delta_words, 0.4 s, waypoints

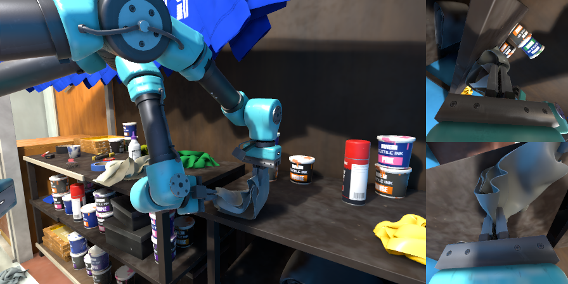R 132 200 608, -3 100 6, -80 -6 60, 3. L -13 247 612, 71 30 64, -10 -86 50, 3. Camera 999, 0 14 99, 100 2 0

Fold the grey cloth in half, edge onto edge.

R right 38 down 39 near 29 tipaway 4 ccw 1 close 3 L right 17 down 3 near 10 tipaway 9 cw 1 tipleft 12 close 3
